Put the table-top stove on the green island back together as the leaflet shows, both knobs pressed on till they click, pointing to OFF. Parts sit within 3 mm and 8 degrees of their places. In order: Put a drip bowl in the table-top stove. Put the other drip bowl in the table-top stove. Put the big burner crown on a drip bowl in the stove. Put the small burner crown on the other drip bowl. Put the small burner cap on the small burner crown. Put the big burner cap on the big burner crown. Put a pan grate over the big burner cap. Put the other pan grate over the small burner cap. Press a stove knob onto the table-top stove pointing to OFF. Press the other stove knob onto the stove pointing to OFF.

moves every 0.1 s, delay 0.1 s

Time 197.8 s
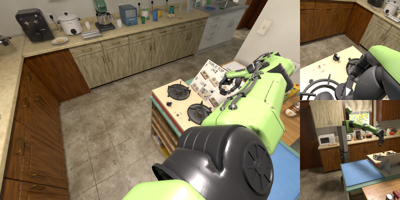C549 R608624375486597480416499554017t517525624i517569625m506545563r490543556e592563322 E455550

R500500499500500500500
hold
B500500499
B500500490
B500500473
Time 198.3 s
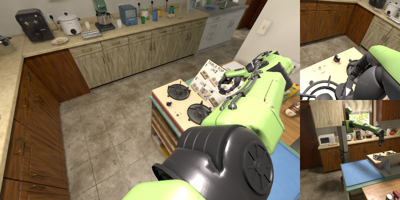C549 R607624375486597480415499553017t517525624i517569625m506545563r490543556e591562323 E455550

R501499499 B500500455
R503499498 B500500443
R503500498 B500500439
R501500498 B500500442
Rt502534487 B500500451
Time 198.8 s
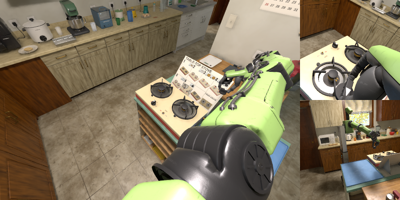C549 R608624375486597480415499553017t517525624i517569625m506545563r490543556e589562324 E455550

B500500466
R497499501 B500500485
R497500502
hold
hold
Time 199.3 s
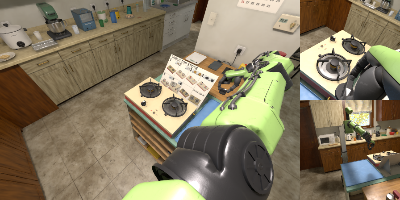C549 R607624375486597480415499553017t516525624i517569625m506545563r490543556e591562323 E455550

hold
hold
hold
R499502500
R499506500e500506500
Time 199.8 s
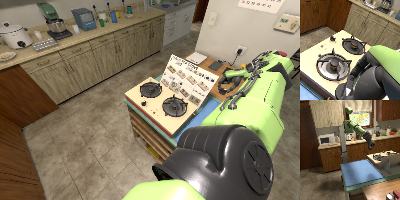C549 R607624375486597480415499553017t516525624i517569625m506545563r490543556e591562323 E455550

R500510500e500512500
R501514500e500517500
R500518500e500519500
R500523500e500521499
R500526500e501522499
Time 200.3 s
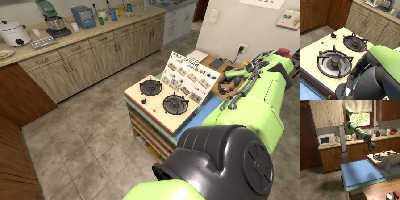C549 R607624375486597480415499553017t516525624i517569625m506545563r490543556e591561323 E455550

R500526500e501523499
R500524500e500522500
R500522500e500522500
R500523500e500522500
R500522500e500522500
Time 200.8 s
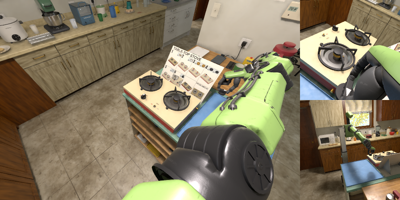C549 R607625375486597480415499553017t516525624i517569625m506545563r490543556e592561322 E455550

R500522500e500522500
R500522500t505534487e500522500
R500522500e500522500
R500522500e500522500
R500521500e500522500
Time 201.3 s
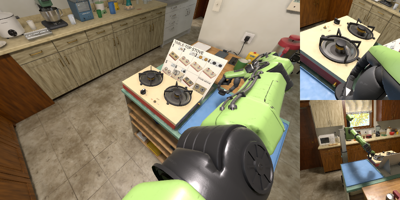C549 R607625375486597480415499553017t517525624i517569625m506545563r490543556e592561322 E455550

R500523501e500522500
R500523501e500522500
R500523500e500522500
R500521500e500522500
R500521500e500522500
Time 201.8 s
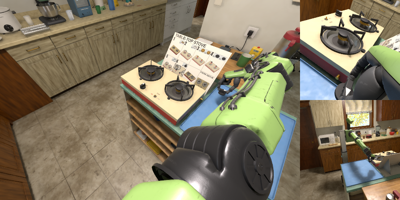C549 R607625375486597480415499553017t517525624i517569625m506545563r490543556e592561322 E455550

R500522500e500522500
R500523500e500522500
R500523500e500522500
R500522500e500522500
R500519500e500522500
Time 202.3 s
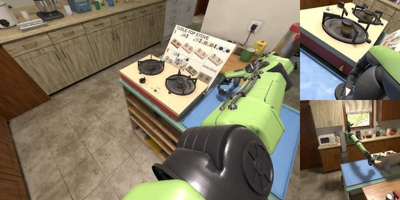C549 R607625375486597480415499553017t517525624i517569625m506545563r490543556e592561322 E455550

R500514500e499519501
R500509500e499512501
R500505500e500506500
hold
hold
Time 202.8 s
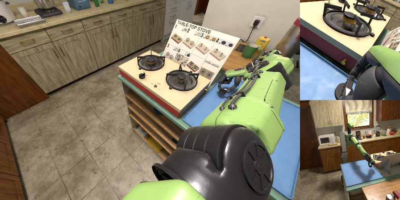C549 R607624375486597480415499553017t517525624i517569625m506545563r490543556e591562323 E455550

hold
hold
R494493501501496502500
R488485503502492503500t502534487
R481478506503488504500
R476474508503485504500
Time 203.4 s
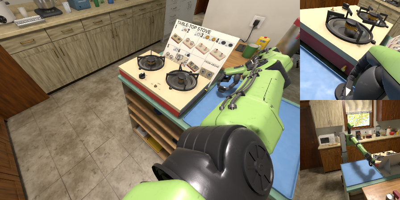C549 R604619376485597481411495546017t517525624i517569625m506545563r490543556e590561324 E455550

R473472509503484504500
R470472510503483504500
R467473511503482503500
R465474511502482502500
R462477511502482501500
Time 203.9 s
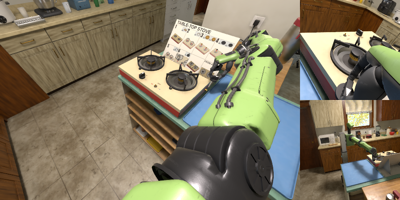C549 R588604382485597482402487515017t516525624i517569625m506545563r490543556e583554331 E455550

R460479511502482500500
R458482510501482499500
R455484509500482499500
R452488507500482499500
R450492505500482498500
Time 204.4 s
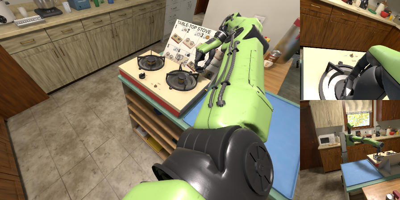C549 R565594387493598480403488481017t516525624i517569625m506545563r490543556e571544338 E455550

R448496503500483498500
R448499500500483498500
R448503496500484498500
R448506492500485498500
R449510489500485498500
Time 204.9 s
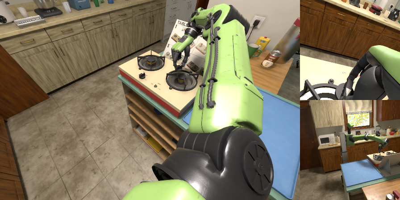C549 R538594387504598478413492450017t516525624i517569625m506545563r490543556e555535344 E455550

R453512485500486499500
R458513483501489500500
R464513483502491501500
R472514484502493502500
R479514487503495502500
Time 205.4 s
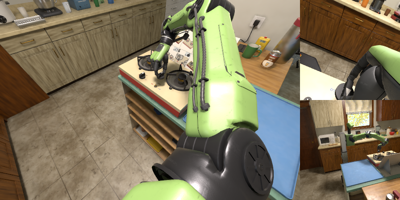C549 R515601379510598481427495432017t516525624i517569625m506545563r490543556e542527345 E455550

R488514492503498502500t504534487
R495513496
R500508498501500501500
hold
R500500500
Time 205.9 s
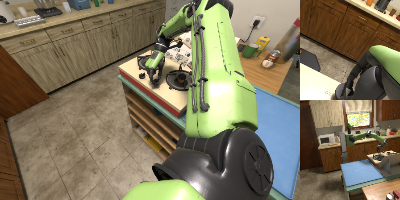C549 R510607376509599485429496429017t516525624i517569625m506545563r490543556e541526344 E455550

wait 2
R500502500
R500504500501501499500
R499505500
R499505500
R500505499
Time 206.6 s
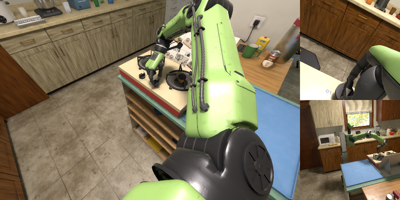C549 R510609376509599486429497430017t516525624i517569625m506545563r490543556e541527345 E455550

R500505499501500500500
R500506500
R500506500
R500505500501500499500
R499505500
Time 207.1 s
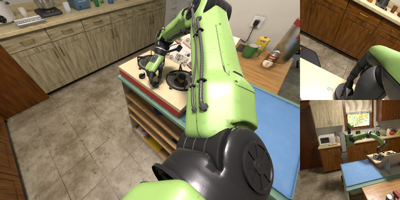C549 R510612376510599487429498430017t516525624i517569625m506545563r490543556e540527345 E455550

R499505500501500500500
R500506499501500500500
R500508499
R500510500
hold
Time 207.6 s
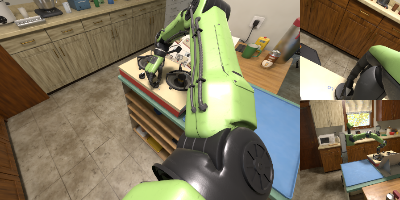C549 R510613376510599489429499430017t517525624i517569625m506545563r490543556e540528346 E455550

R501508500500500500500
hold
hold
R501502500499500500500
R501496501498500500500
R501496501
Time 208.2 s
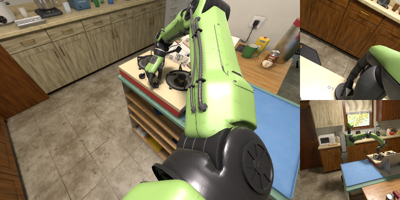C549 R510613376510599489429499430018t517524624i517568625m506545563r490543556e540528346 E455550

hold
R500496500
hold
hold
R500498500t501518495i501481495
Rt500499500i500499500
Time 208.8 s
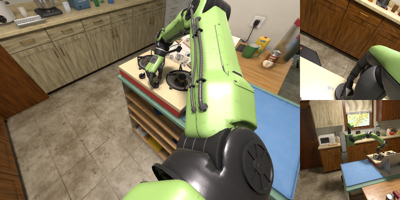C549 R510613375510599487429498430018t517525624i517569625m506545563r490543556e540528345 E455550

Rt500498500i500501500
R499497500t501497500i501502500
R498488500499500501500t501497500i501503500
R496477498497500501500t500491500i500507500m500499503r500499502
R489468492496499501500t499491500i499508500m500499506r500498506
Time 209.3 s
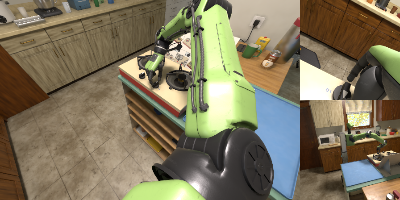C549 R510609375509599486429497430024t517520624i517573626m506545563r490543556e540527345 E455550

R481464487497499501500t499494500i499505500m500500506r500497507
R480463483497499501500t499498500i499502500m500500506r500498506
R483465482497498500500t499500500m500499505r500499504
R487470484m500499504
R490476486498499501500
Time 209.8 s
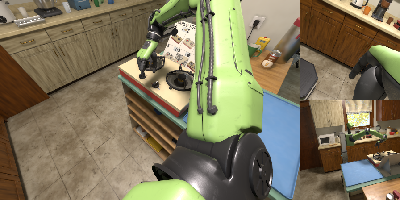C549 R501590368509598481431493428034t515513624i516580626m506544572r490540565e540516341 E455550

R494481488
R496486491m500500501r500500501
R498493495
hold
R500500500
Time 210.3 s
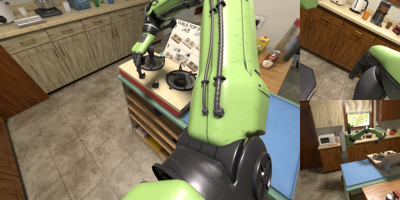C549 R498582363508598480431491428034t515513624i515580626m506544574r490540566e541510337 E455550

hold
hold
hold
hold
hold
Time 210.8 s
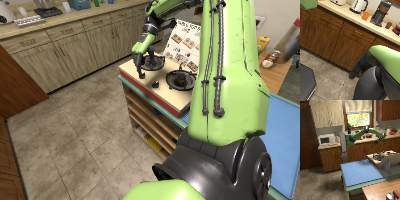C549 R498582363508598480431491428034t515513624i515580626m506544574r490540566e542510337 E455550

hold
hold
hold
hold
hold
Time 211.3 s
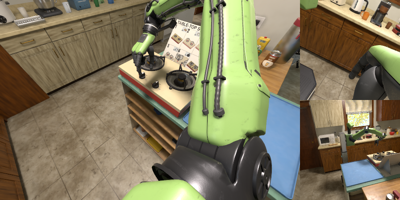C549 R498582363508598480431491428034t515513624i515580626m506544574r490540566e542510337 E455550

done
